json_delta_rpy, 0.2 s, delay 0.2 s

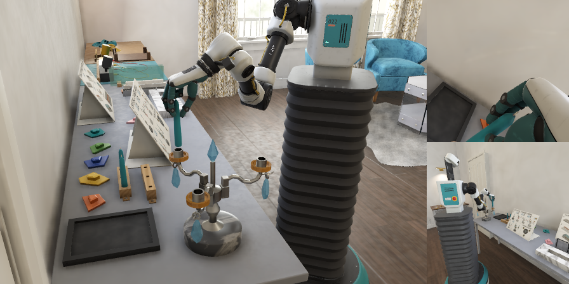R 551 -413 355, 14 -19 -97, 52 -82 23, 10, tips 15 33 124, 24 57 125, 6 57 126, -10 43 56, -22 42 51. Base. Camera 1474 -28 697, -88 -26 -40, -29 96 0

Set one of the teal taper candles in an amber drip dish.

{"arm": {"position": {"x": 0.1, "y": -0.7, "z": -4.1}, "rotation": {"roll": 0.2, "pitch": -0.2, "yaw": 0.2}, "grip": 0.00}}
